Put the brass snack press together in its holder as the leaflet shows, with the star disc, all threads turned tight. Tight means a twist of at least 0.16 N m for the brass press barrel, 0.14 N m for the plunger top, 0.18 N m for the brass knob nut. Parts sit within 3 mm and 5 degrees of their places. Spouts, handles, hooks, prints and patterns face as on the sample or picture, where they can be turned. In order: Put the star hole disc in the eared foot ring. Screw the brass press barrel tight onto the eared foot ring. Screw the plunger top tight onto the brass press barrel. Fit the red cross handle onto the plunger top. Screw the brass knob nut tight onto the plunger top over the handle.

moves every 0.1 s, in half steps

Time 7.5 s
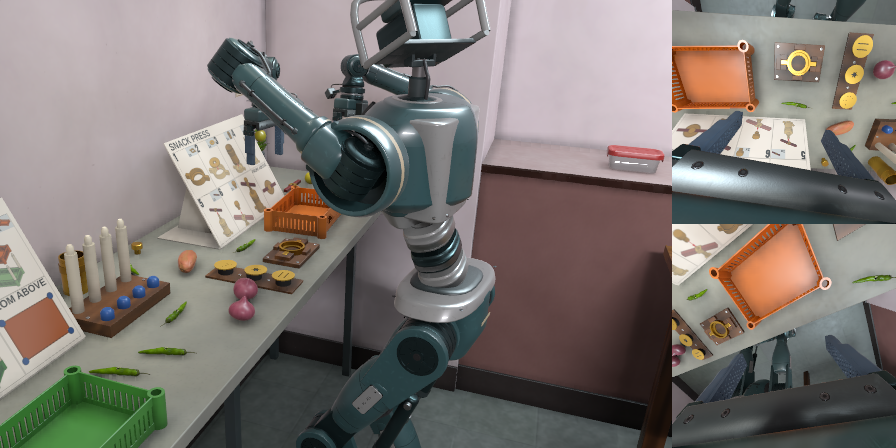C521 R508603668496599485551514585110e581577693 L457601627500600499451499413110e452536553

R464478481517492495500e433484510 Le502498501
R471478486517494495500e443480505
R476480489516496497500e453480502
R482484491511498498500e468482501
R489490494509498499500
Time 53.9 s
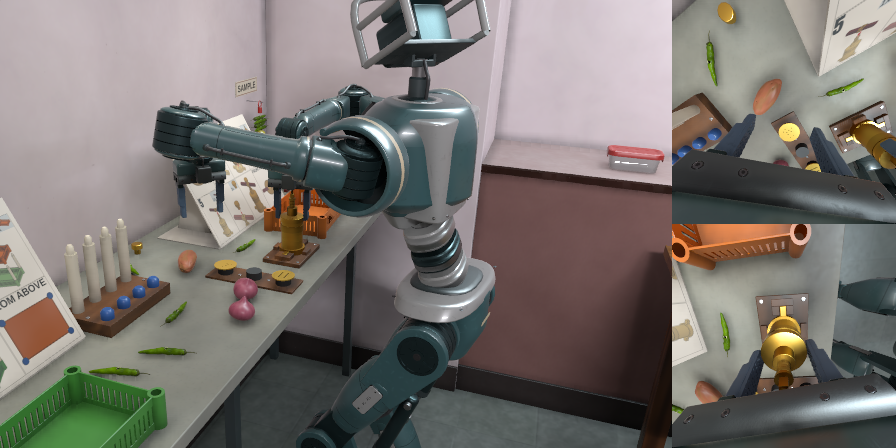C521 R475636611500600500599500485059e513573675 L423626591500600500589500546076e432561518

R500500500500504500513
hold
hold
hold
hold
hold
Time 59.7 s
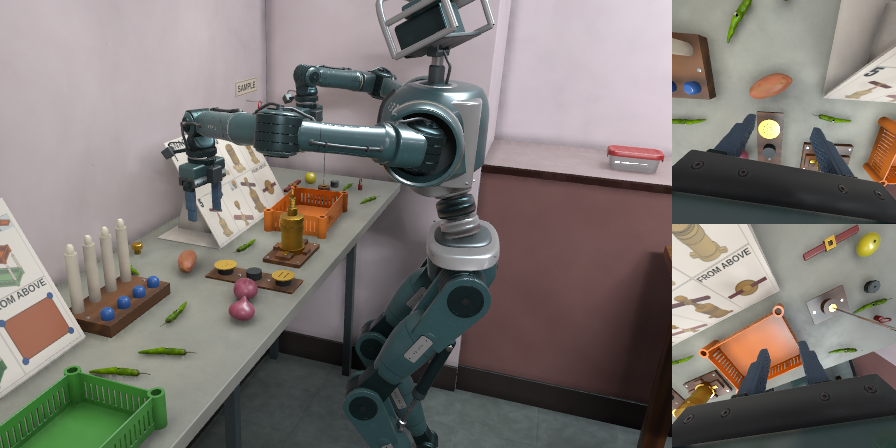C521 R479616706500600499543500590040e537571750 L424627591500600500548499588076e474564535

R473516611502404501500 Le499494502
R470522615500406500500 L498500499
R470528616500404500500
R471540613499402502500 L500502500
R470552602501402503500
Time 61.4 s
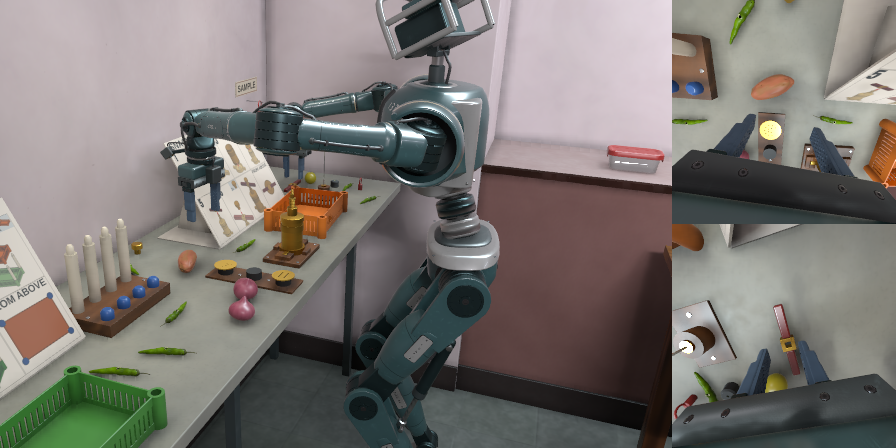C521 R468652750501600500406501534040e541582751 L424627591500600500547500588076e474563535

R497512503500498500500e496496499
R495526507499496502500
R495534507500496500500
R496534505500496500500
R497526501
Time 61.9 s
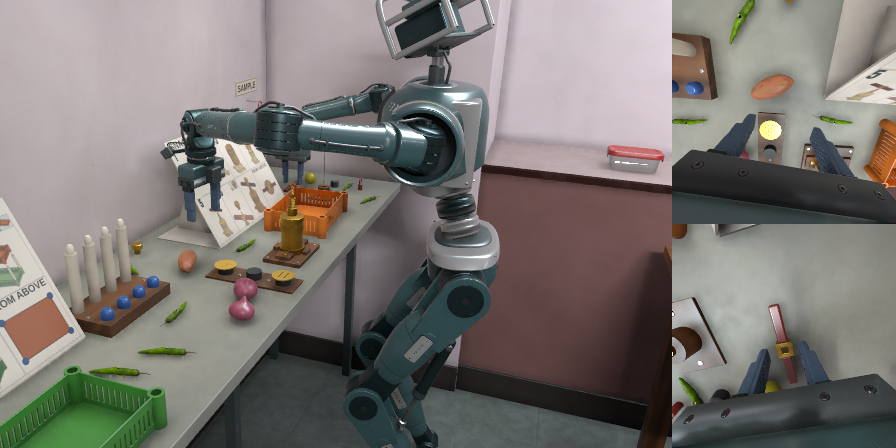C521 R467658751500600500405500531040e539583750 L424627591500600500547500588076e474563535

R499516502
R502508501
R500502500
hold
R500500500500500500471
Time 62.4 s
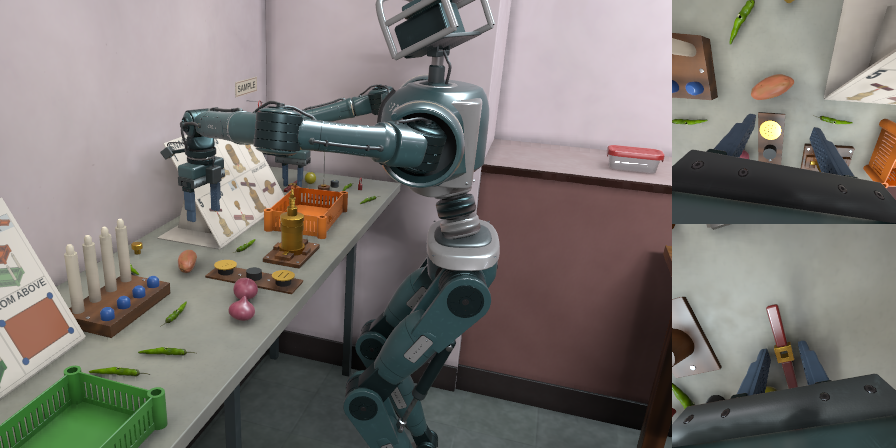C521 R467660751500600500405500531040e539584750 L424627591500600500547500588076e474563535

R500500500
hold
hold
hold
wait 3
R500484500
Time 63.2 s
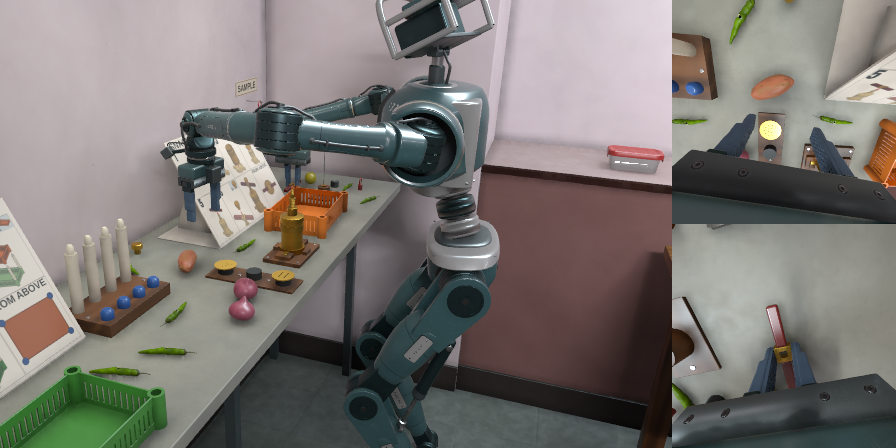C521 R467660751500600500405500531022e539584750 L424627591500600500547500588076e474563535

R501462498
R501430490
R502406477
R501392456
R502394433e501468503
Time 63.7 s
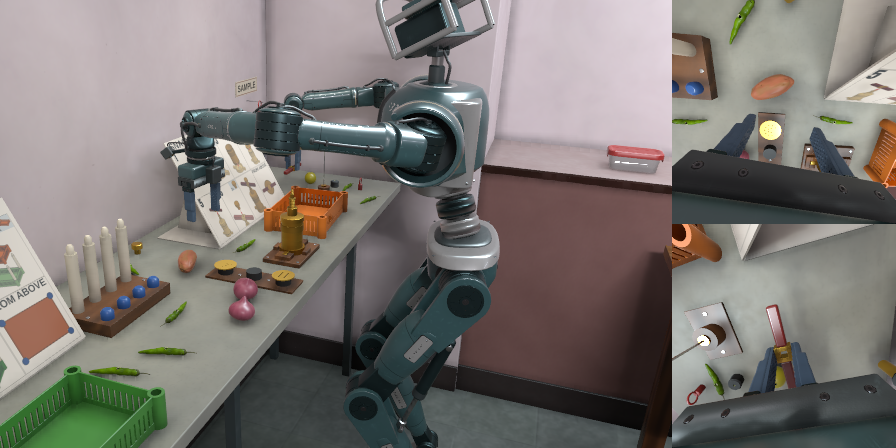C521 R467641746500600500405500531022e542579752 L424627591500600500547500588076e474563535

R503404412e489472500
R502418397e479476493
R502432386e468478489
R501440382
R502446380500500500500
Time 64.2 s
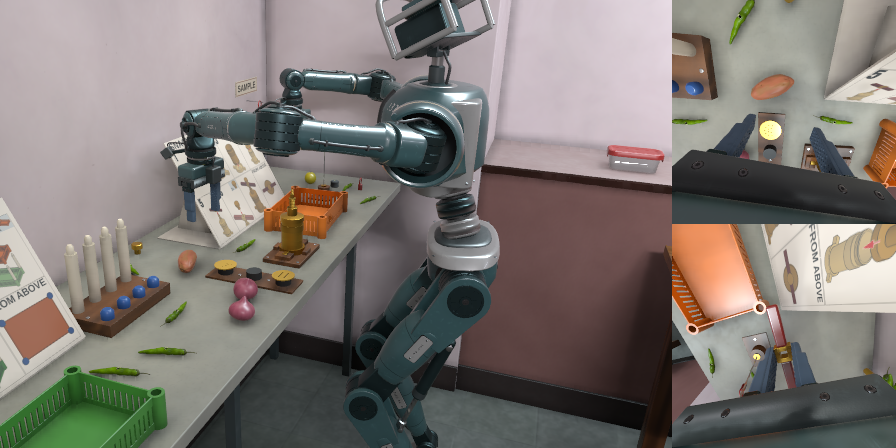C521 R467620719500600500405500531022e536572750 L424627591500600500547500588076e474563535

R501450377
R500452375
R500456375e429472456
R500456375e429468449
R502460375e428468441
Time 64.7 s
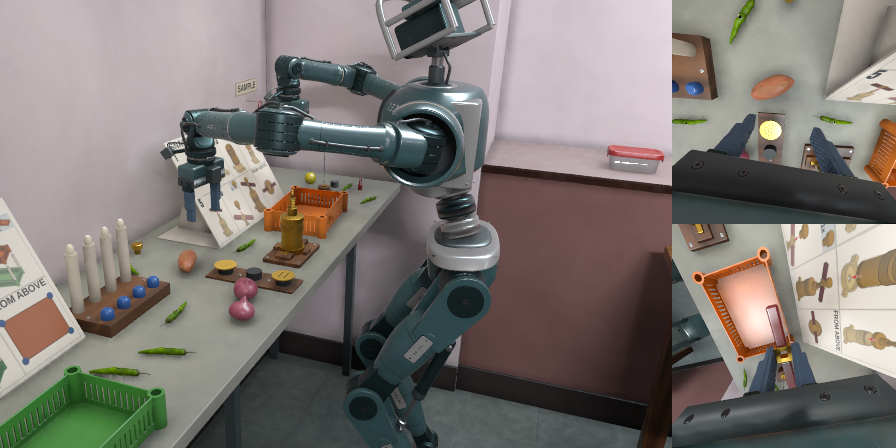C521 R467607686500600500405500532022e518566740 L424627591500600500547500588076e474563535

R502462374
R503466372
R505472370
R508478369
R510486370500500500500e447472403
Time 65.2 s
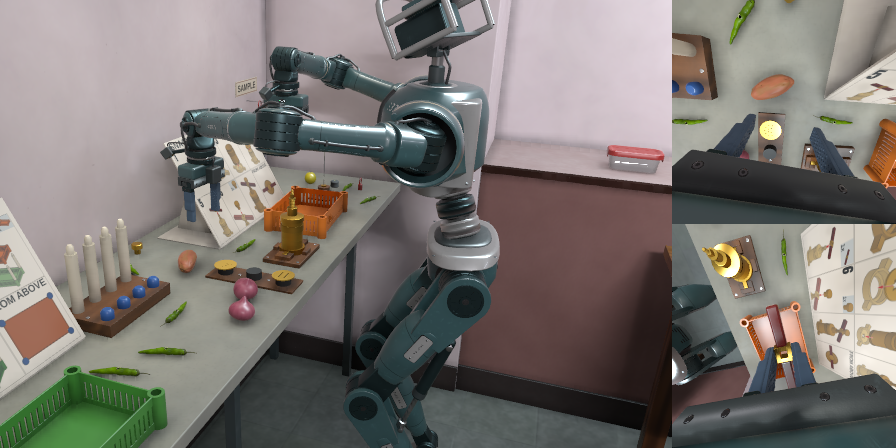C521 R468599652500600500405500532022e500559718 L424627591500600500547500588076e474563535

R512494369e454474397
R514504371e461486395
R515518374e466498393
R515540393e474510406
R513556415e481520428
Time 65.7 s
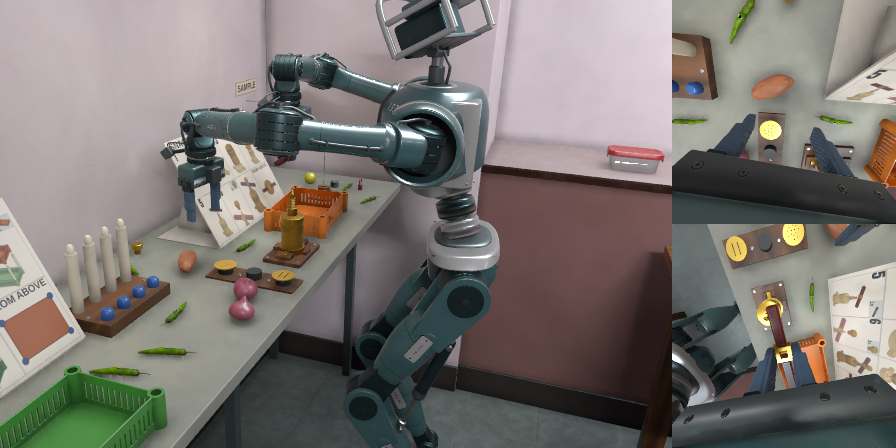C521 R472602618500600501405500532022e489556691 L424627591500600500547500588076e474563535

R507554451
R500540481
R499522497
R499508502
hold
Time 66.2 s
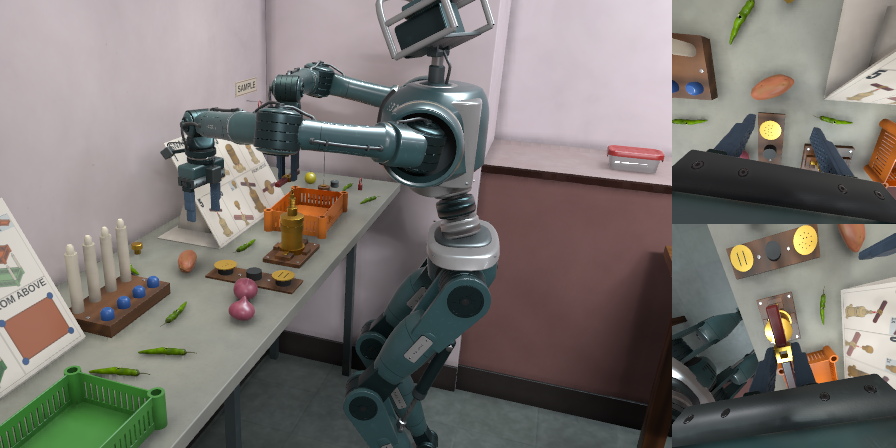C521 R472611611500600500405500532022e487560685 L424627591500600500547500588076e474563535

hold
hold
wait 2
R507510498
R512522496
R514534496500502500500
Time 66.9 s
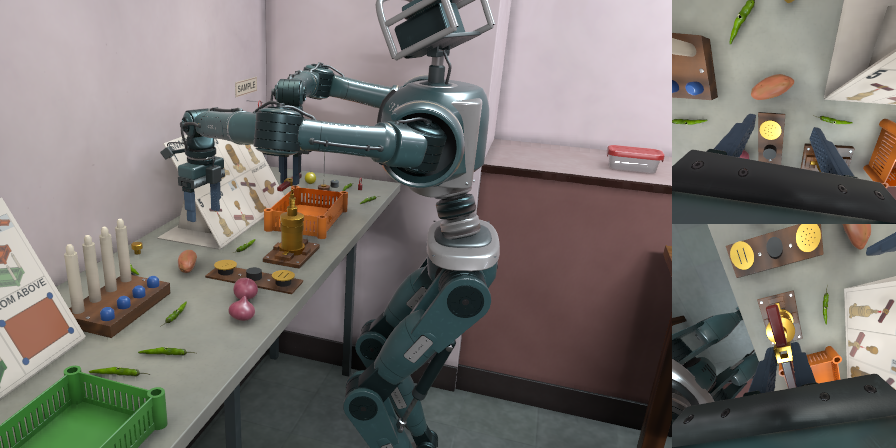C521 R474614611500600500405500532022e487561685 L424627591500600500547500588076e474563535

R510538497
R504534499
R502530501
R500520500
R500512500
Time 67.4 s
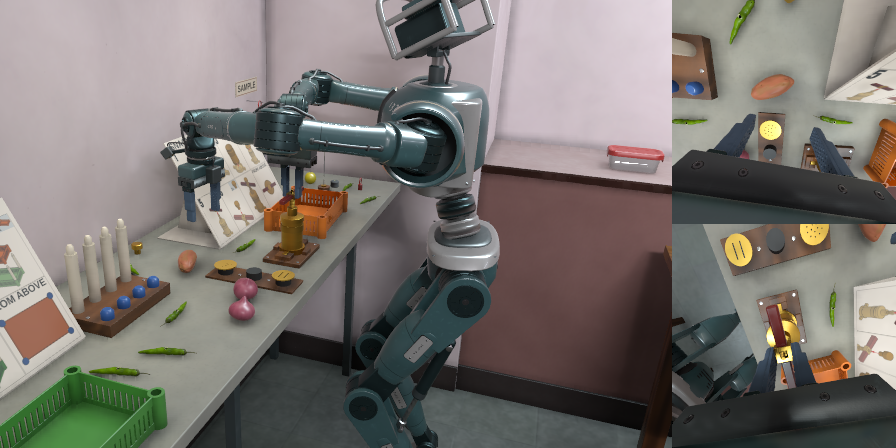C521 R475622611500600500405500532022e487565686 L424627591500600500547500588076e474563535

R500506500
hold
hold
R500504500501500498513
hold
hold
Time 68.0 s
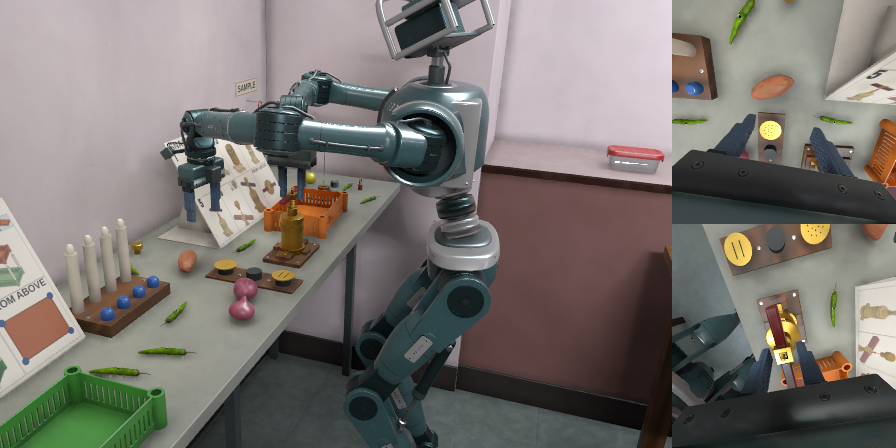C521 R475622611500600500405500532035e486566685 L424627591500600500547500588076e474563535

hold
R500490500
R500476500
R504458508
R512440521e509462522
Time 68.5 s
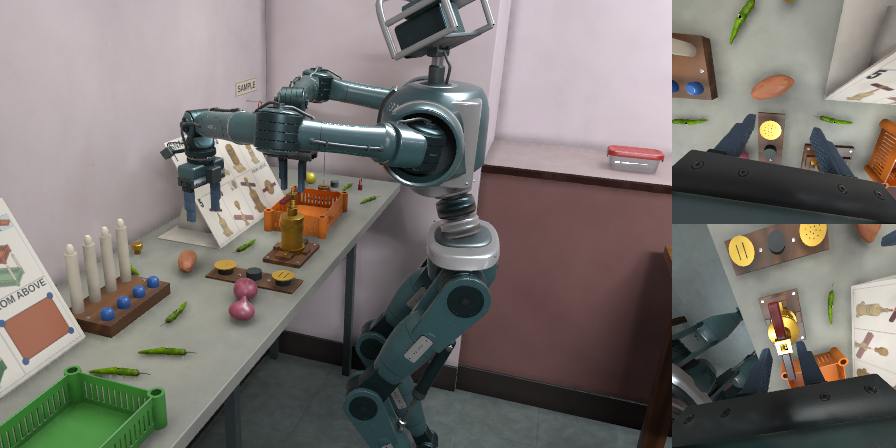C521 R476616612500600500405500532035e487564686 L424627591500600500547500588076e474563535

R526438547500500500536
R543448577
R553464595500500500500
R555470598
R547476582
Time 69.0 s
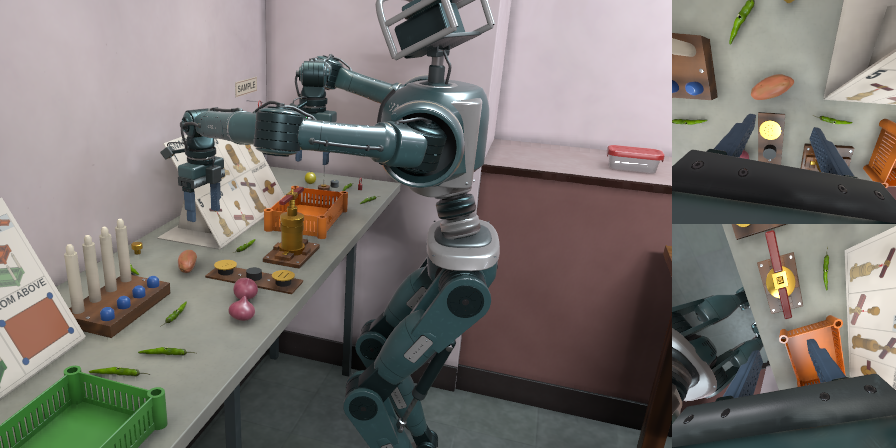C521 R488604633500600499405500532068e493557706 L424627591500600500547500588076e474563535

R533484558
R517492531
R507496511
hold
R500500500
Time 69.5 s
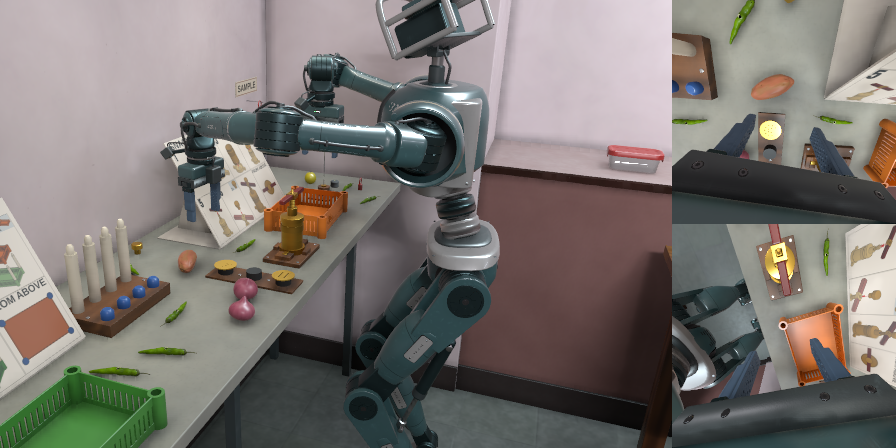C521 R491602639500600500405500532071e497557714 L424627591500600500547500588076e474563535

hold
L504494501
L511484504
L525468509
L538450513
L539448516
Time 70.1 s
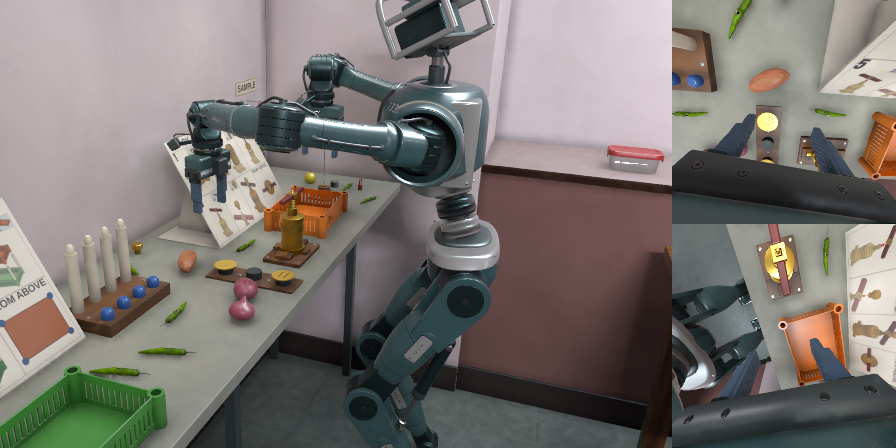C521 R491602639500600500405501532071e497557714 L429621593499600500547500588076e475560533

L531460513
L519478507499500497500
hold
hold
hold
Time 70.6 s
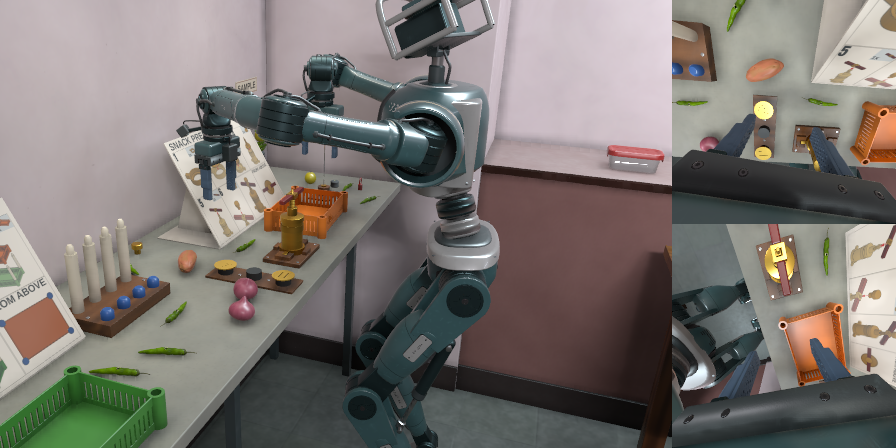C521 R491602639500600500405500532071e497557714 L433615594500600500547500588076e476557533

B500502497
B499506488
L500500500 B498513475
B498519461
B497525450
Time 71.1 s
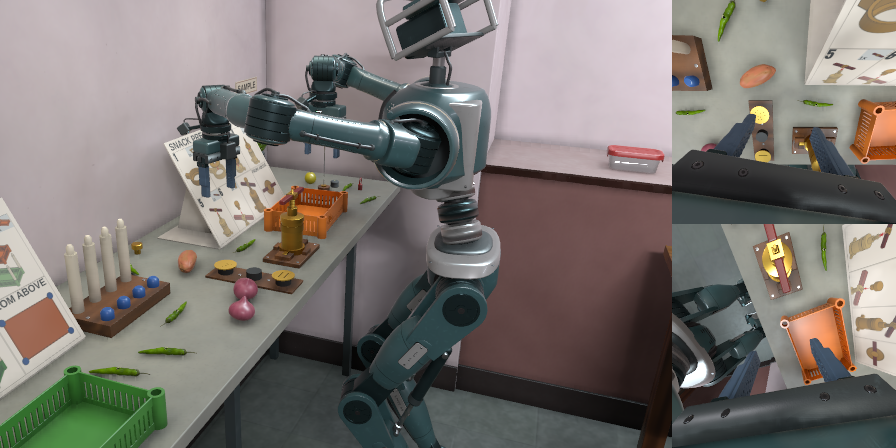C521 R493602639500600500409500541071e503557713 L432615600500600500555500584076e470557534

B497530440
B497533434
B497535430
B497535430
B497535431
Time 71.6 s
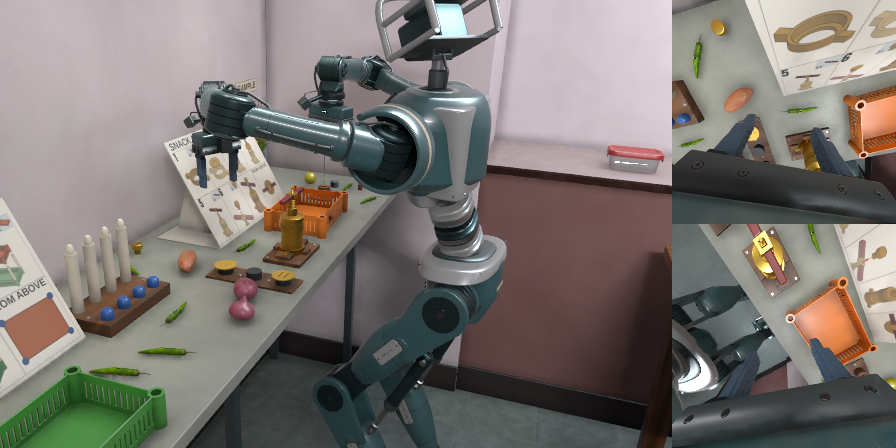C521 R498602639500600500422500562071e526557708 L429615616500600500574500568076e450557543

B497532436
B497528442
B498524451
B498518463
B499512476
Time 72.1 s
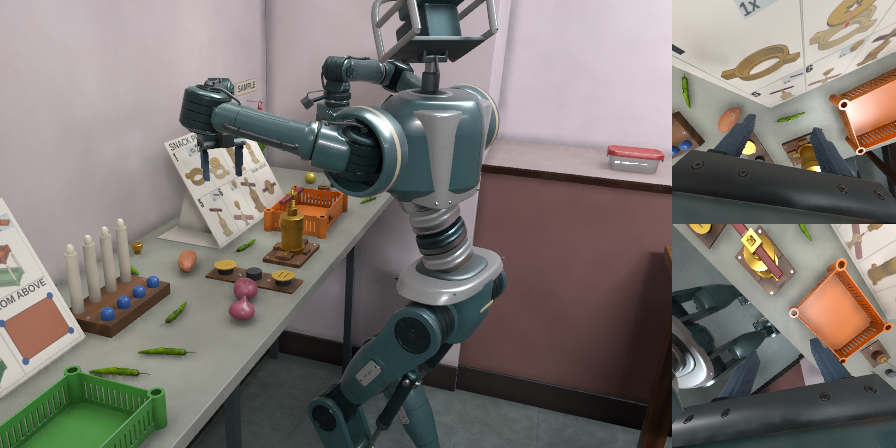C521 R501602638500600500434500575071e543557700 L429615628500600500585500553076e436557553

B499505489
hold
hold
hold
hold
R508500513 L491496488500498500492
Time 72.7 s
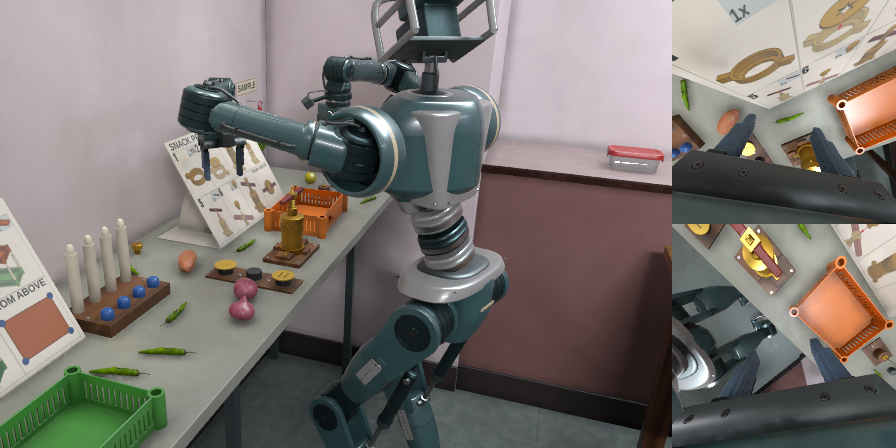C521 R502602638500600500435500576071e545557699 L429615629500600500585500552076e435557554

R517500529 L481490474500490500484
R529500550 L470484460498470499500
R537500564 L459484447499446497486
R535502557 L452488445497420497500e501496456
R525502538 L447492447497400497492e503492463
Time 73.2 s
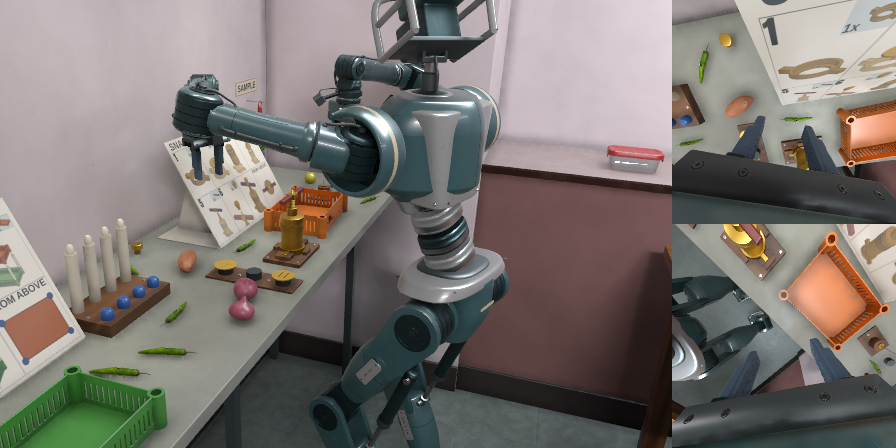C521 R509603650500600499435501576071e558560706 L421611618502600499559500580052e434557545

R510500519 L445498453498392495500e502496469
L444504459498390495500e503500473
L444512466500390494500
L444516472499388496500
L444520478501390496500e499508491
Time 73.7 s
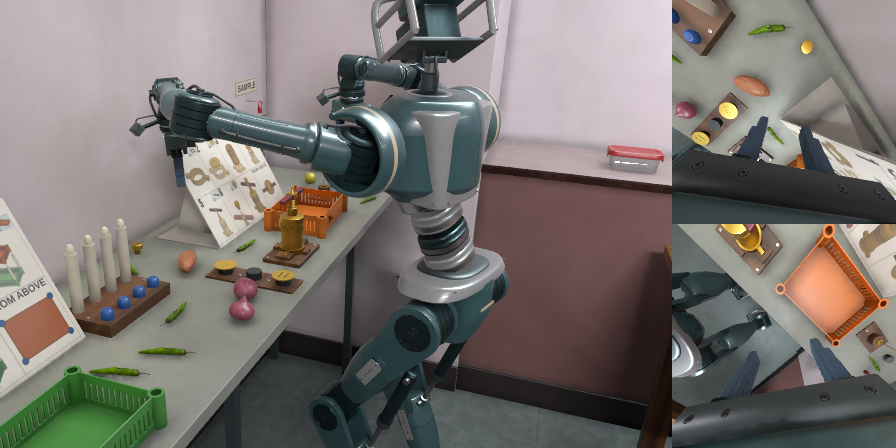C521 R511603653500600499435501576071e561561707 L406613607506600502463500593044e435558538

L442524484503390497500e497508497
L440530489503390497500e497510501
L441536494503390497500e495516509
L439544498505390498500e495514513
L442552501504390499500
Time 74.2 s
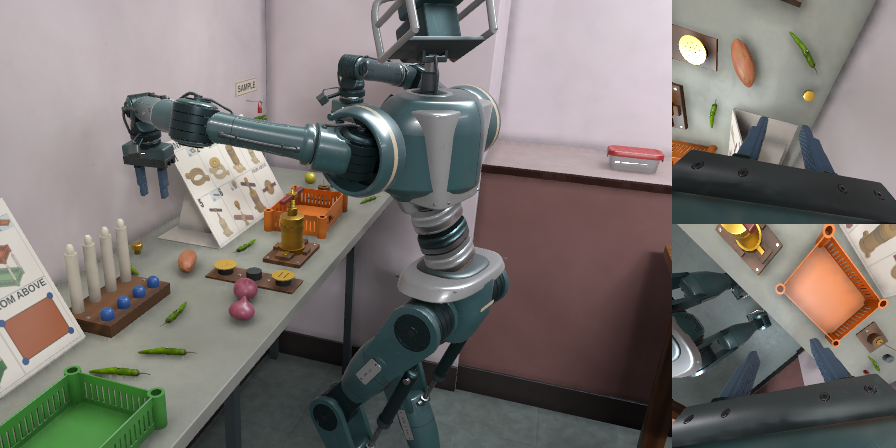C521 R511603653500600500435500576071e561561707 L390622605502599510402500518044e434561539

L446566502504390499500
L454578505504396501500
L465588503504418501500e496530522
L478588503504444501500
L489570502502472501500
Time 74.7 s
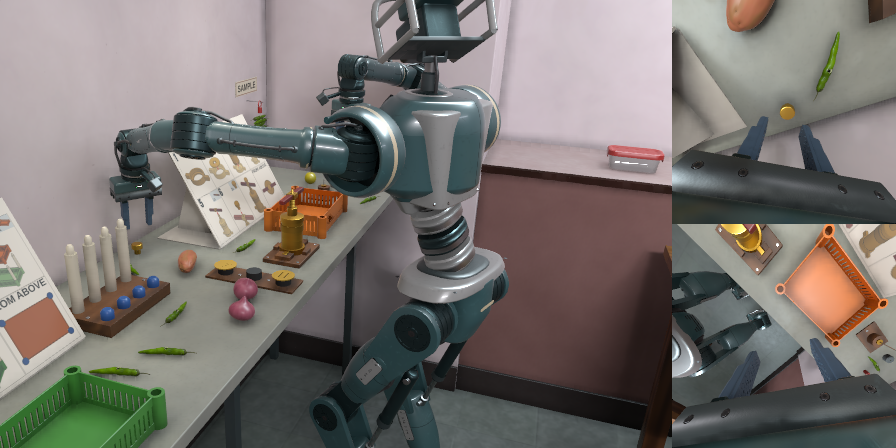C521 R511602653500600500435500576071e561561707 L379643606492599511420500440044e432569546

L497544501
L498520499
L500506500499500502500
hold
hold
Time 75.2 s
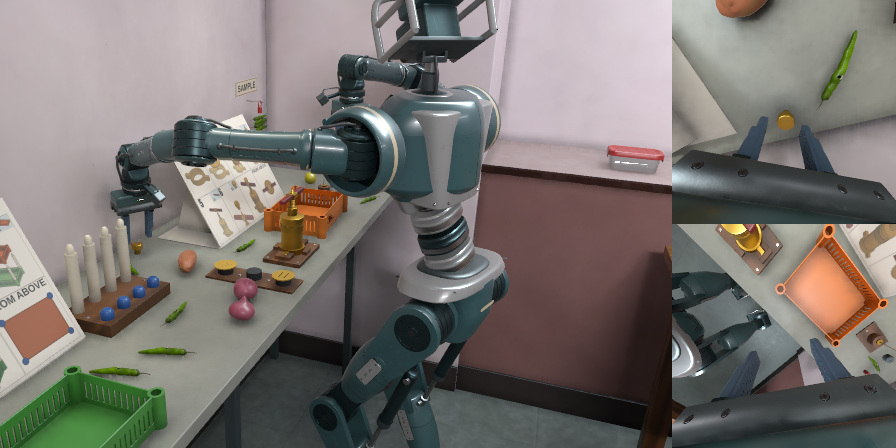C521 R511603653500600500435500576071e561561707 L379649606491599511422500437044e432572547

hold
L496512501
L492524504
R499500502 L492532504
L497532503
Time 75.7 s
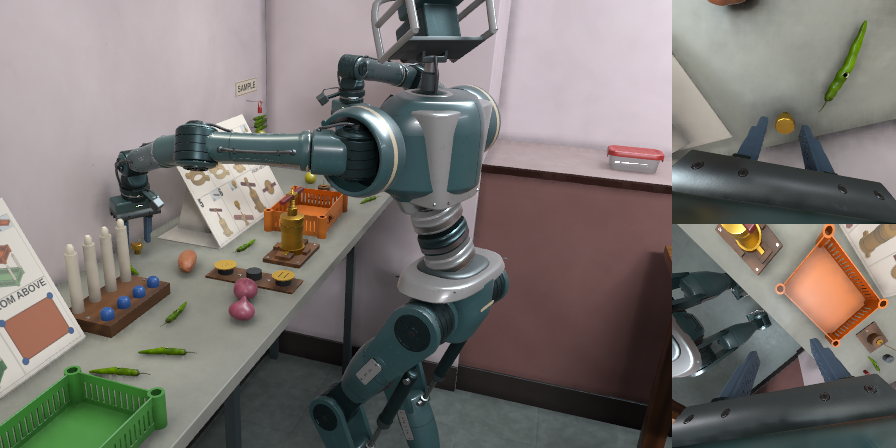C521 R510603653500600500435500576071e561561707 L378654606491599511422500437044e432575549

L500524500
L500516500
hold
L500504500
L500500500
L500500500500500500472
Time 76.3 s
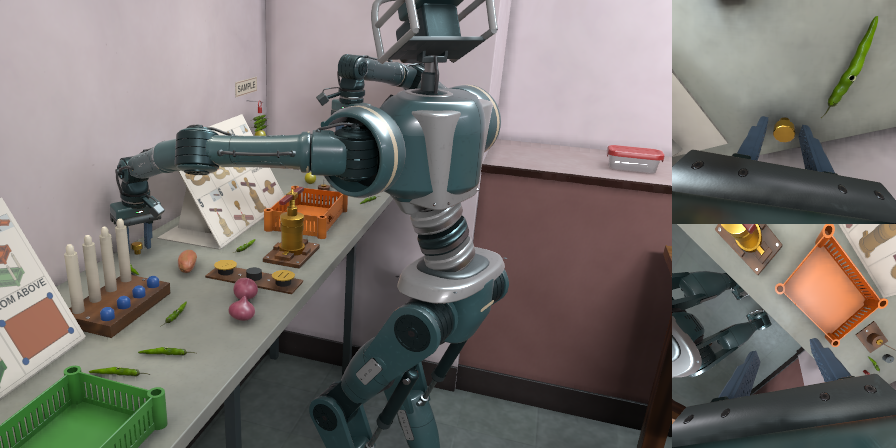C521 R511603653500600500435500576071e561561707 L378657606491599511422500437044e432577550

hold
hold
hold
hold
hold
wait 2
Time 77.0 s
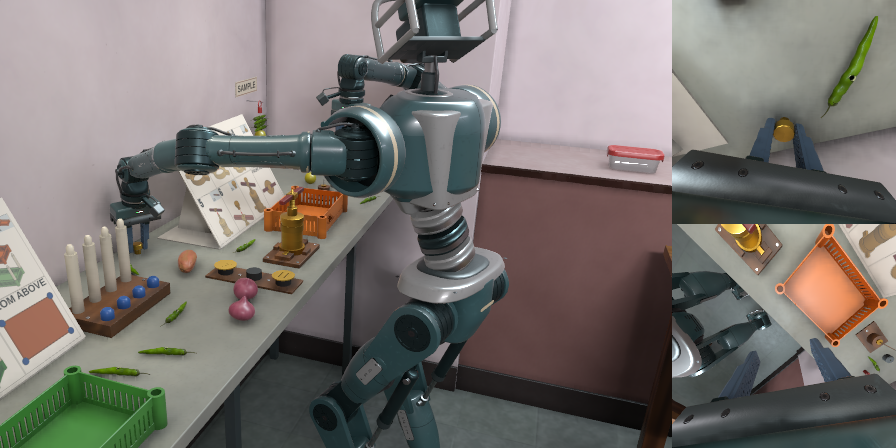C521 R511603653500600500435500576071e561561707 L378657606491599511422500437026e432577550

L500484500
L504466499500498500500
L522440497501490498500e502454469
L544420494501480498500e503436455
L571412491501468498500
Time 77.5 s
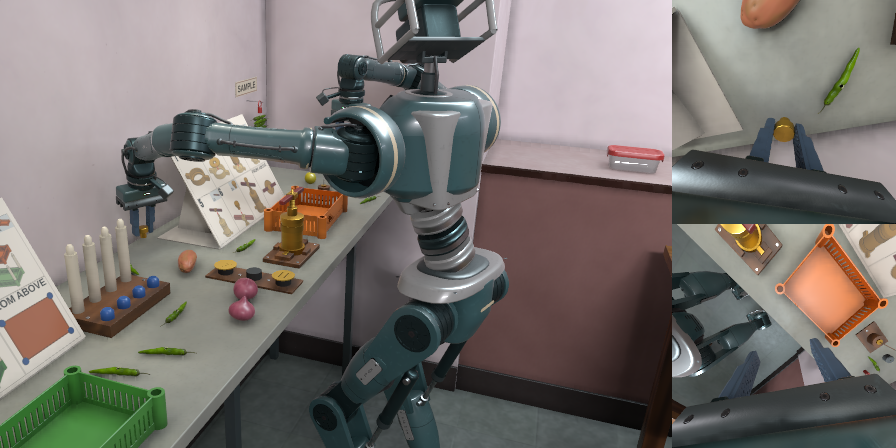C521 R510602653500600499435501576071e561561707 L384643606490599510429500429026e432569544

L592416492499456497500
L605426492499450497500
L608430494499450497500
L611432497499450497500e518454468
L612432501499450497500e517450487
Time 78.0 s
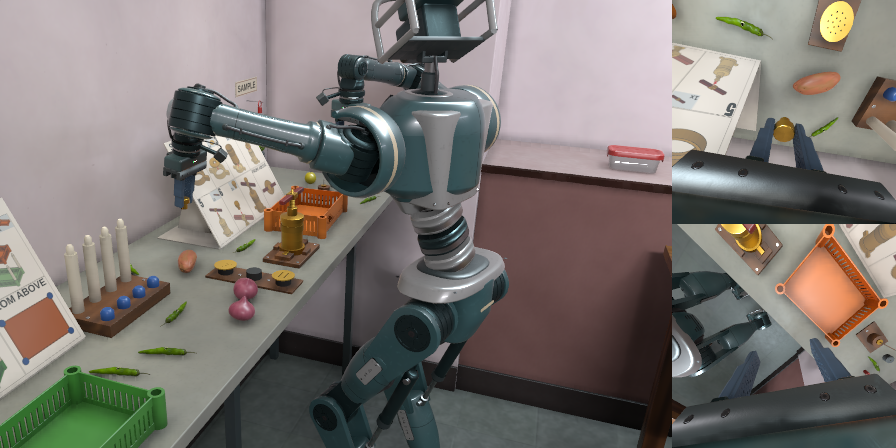C521 R510603653500600499435501576071e561561707 L412623604487599505467500406026e437555531

L612432506499448497500
L612434508499448497500
L613436510499448497500
L617438512499448497500
L618444514499450497500e521442537
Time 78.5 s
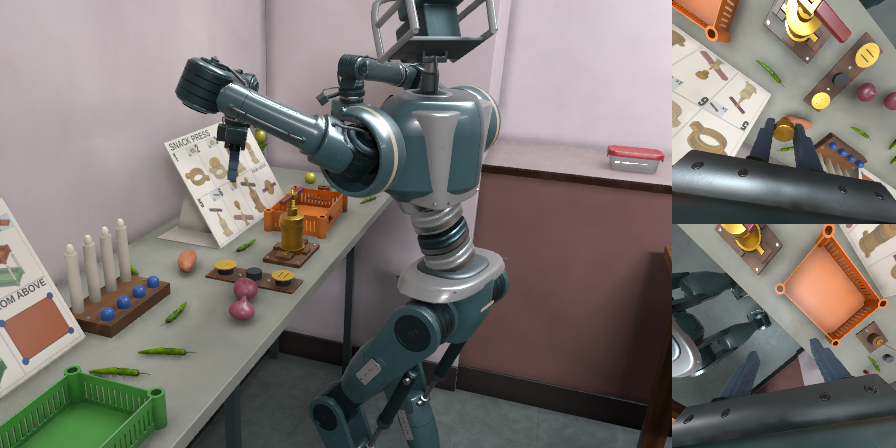C521 R511603653500600500435501576071e561561707 L442606607486599499513500401026e441542533

L620450515498450499500e526438545
L622462515498452499500e528442552
L618480514499458497500e529450555
L595508512499470497500
L571534508499482497500
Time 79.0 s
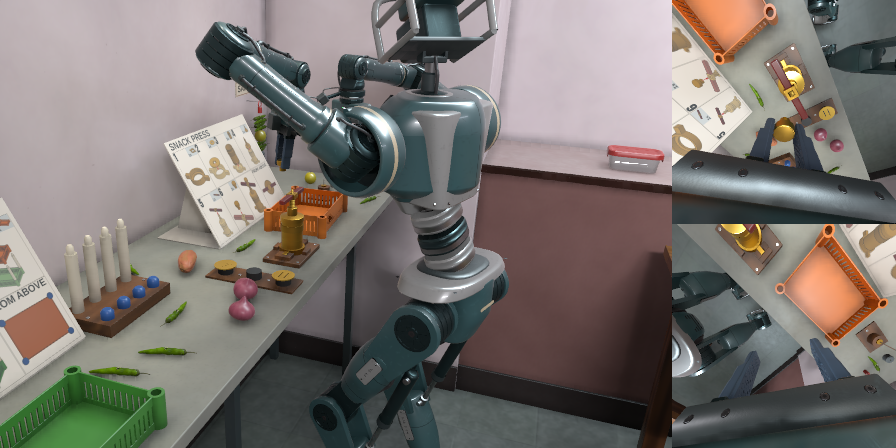C521 R511603653500600500435500576071e561561707 L470602610487599493547500412026e448528546

L540542506
L516536503
L504522501
hold
hold
hold
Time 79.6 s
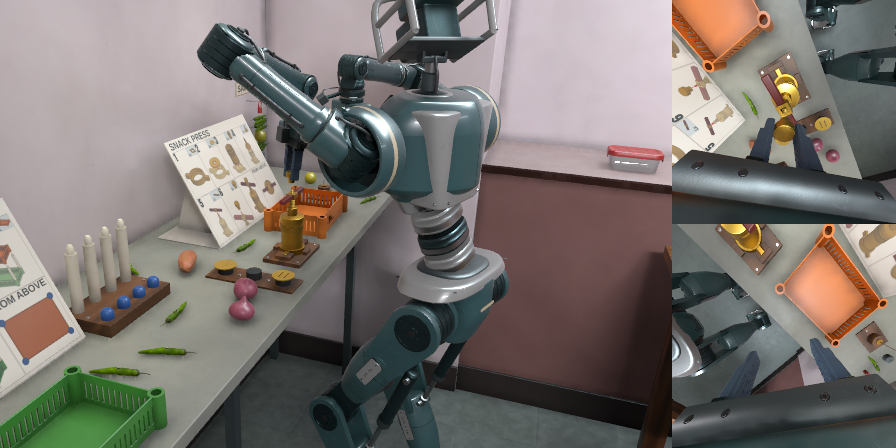C521 R511603653500600500435500576071e561561707 L474608611488599493548500412026e448529551

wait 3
L502508501
L503516503501500503500
L503520503
L502518501
L502514501
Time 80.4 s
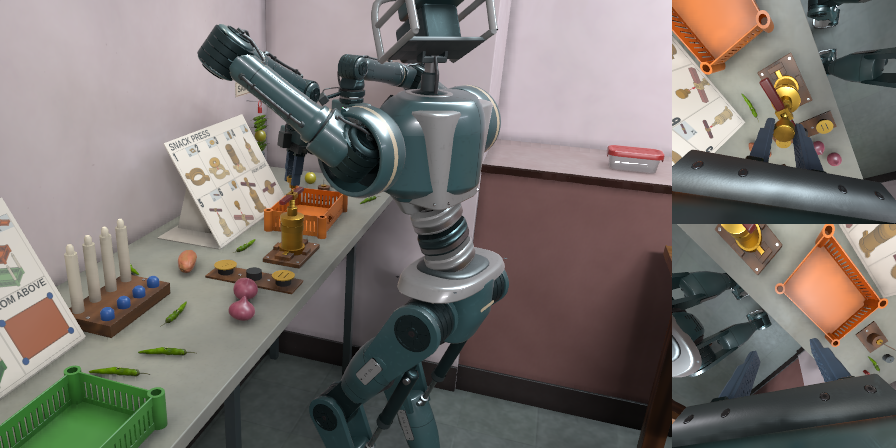C521 R511603653500600500435500576071e561561707 L474612611487599493548500413026e447530554

L500510500
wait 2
L500500500
hold
L500500500500502500500
L500504500500512500500
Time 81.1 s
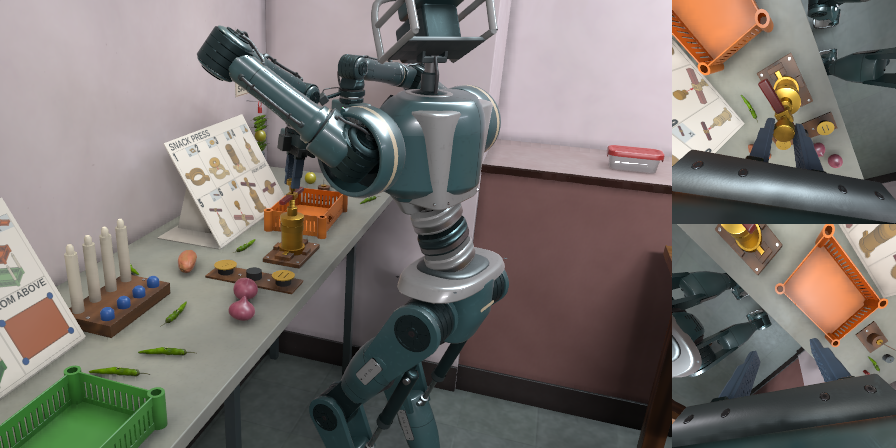C521 R511603653500600500435500576071e561561707 L474613611487599494548501412026e447531554

L500506500500526500500
L500504500500550500500e496506494
L500502500500572500500
L501500503502594501500
L501498503502612501500e481526470
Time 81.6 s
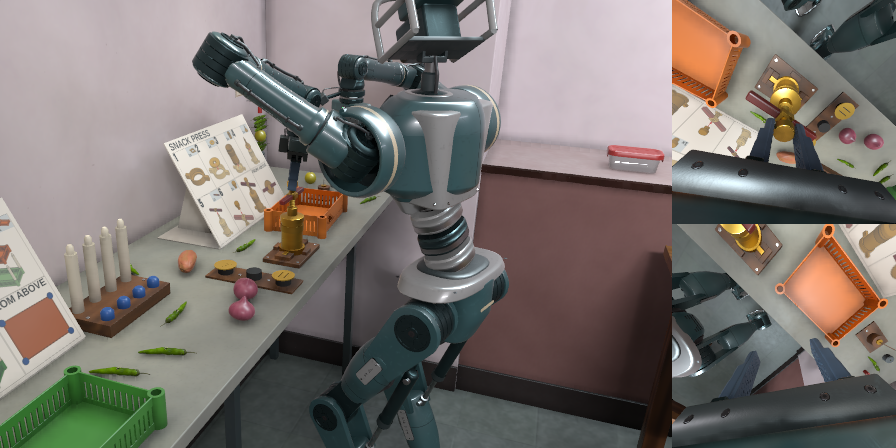C521 R510602653500600500435500576071e561561707 L474614611485599501497500400026e444534551

L501500503502620501500
L501498503503620499500e480534459
L504498501503620499500
L504498501503622499500e486536461
L504498501503620499500
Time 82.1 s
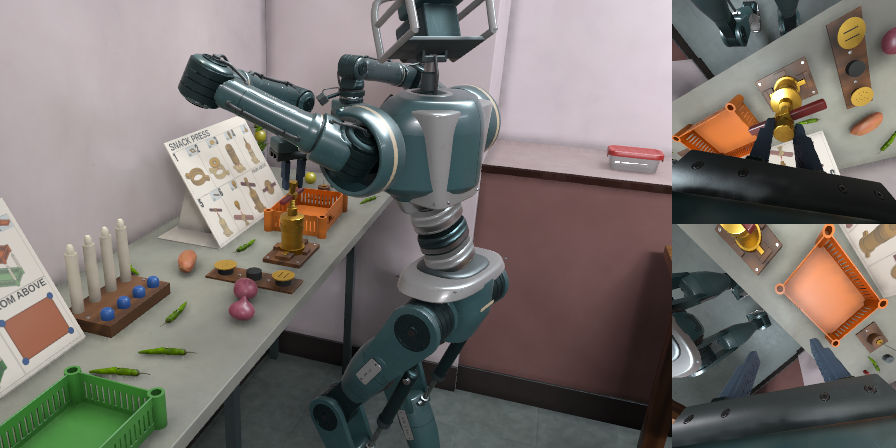C521 R510603653500600499435501576071e561561707 L474614611494599514409500458026e439543542

L504498501503620499500
L502498501502620501500e489532483
L502498501502620501500
L502498501502620501500
L500498500502622501500e492520510
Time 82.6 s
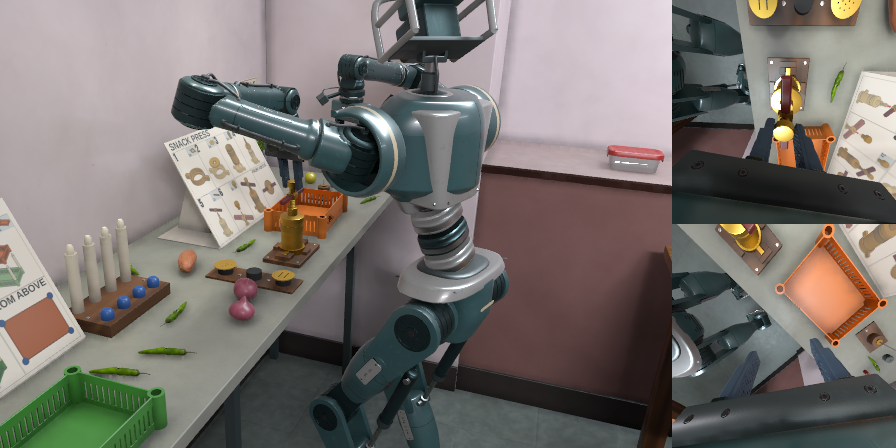C521 R510602653500600500435500576071e561561707 L475615611510599511421501562026e436552538

L500498500502620501500
L502498501504620501500
L500498500504622501500e494514528
L500498500504622501500
L500498500504620501500e499506534
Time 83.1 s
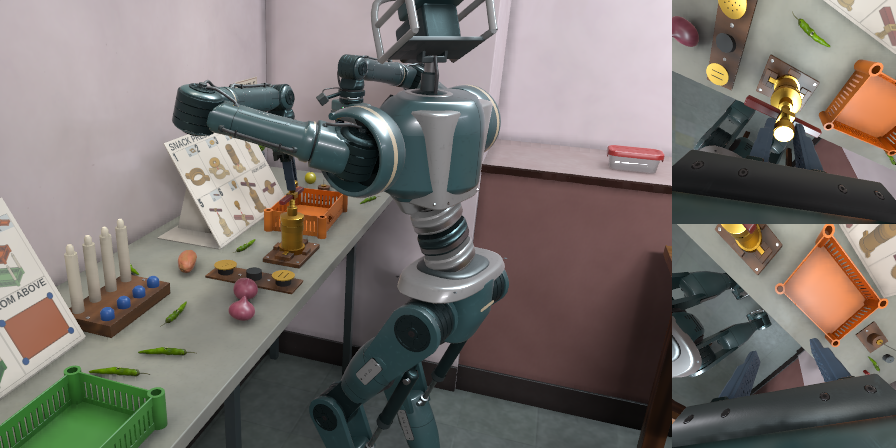C521 R511603653500600500435501576071e561561707 L475615611515599496520501598026e435556546

L500498500504620499500
L500498500504622499500e499506532
L500498500503620499500
L500498500503620499500e501508528
L500498500503618499500
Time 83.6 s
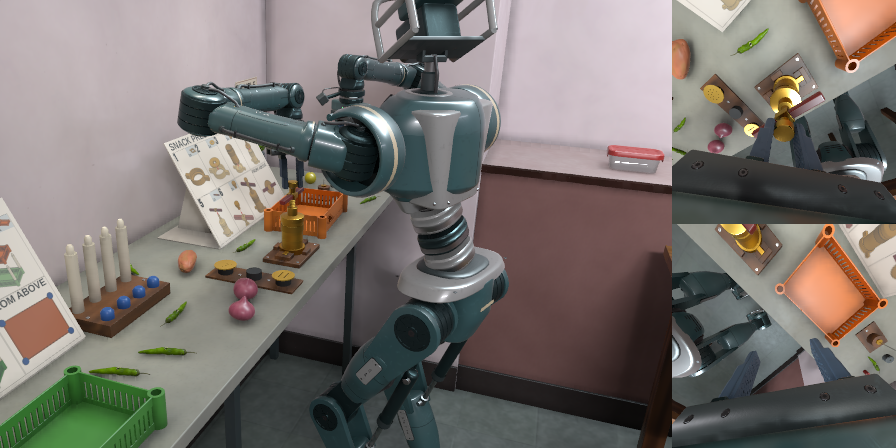C521 R510603653500600500435500576071e561561707 L475614611503599485596501526026e435558554

L500496500503606499500e503502516
L500496500501584498511
L499496502500550500500
hold
hold
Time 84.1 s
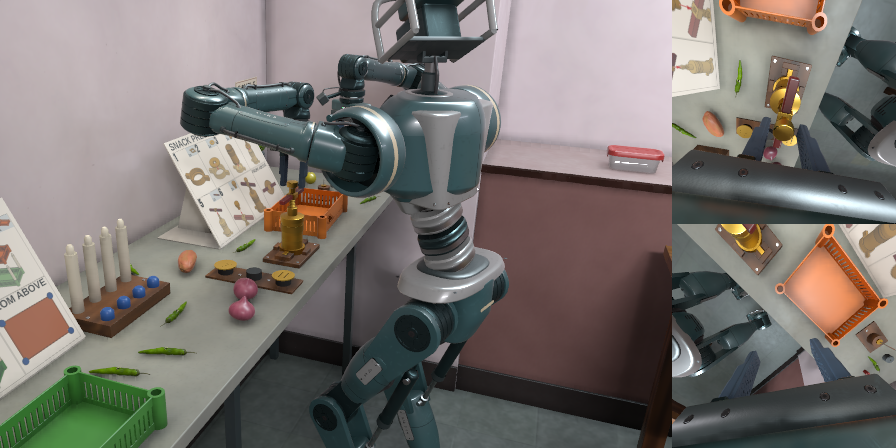C521 R511602653500600500435500576071e561561707 L474614611494599486594501465037e435559557

L501502498501494498500
L501502498501470498500
L503500499501442498500
L502500501500412500500e500492487
L504500501502390501500
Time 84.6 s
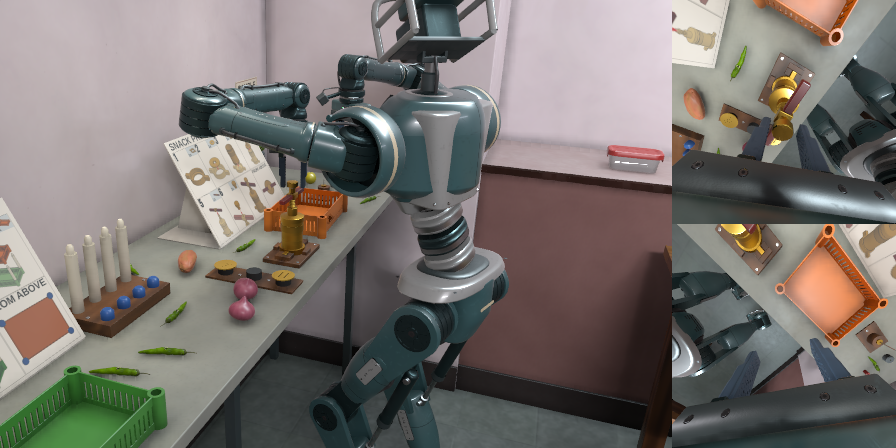C521 R511603653500600500435500576071e561561707 L475614611500599486600500504037e435559555

L504500501502382501500e499490472
L504500501502382501500
L501498503501380503500e502486471
L501500503501380503500
L501500503499382502500e504482476
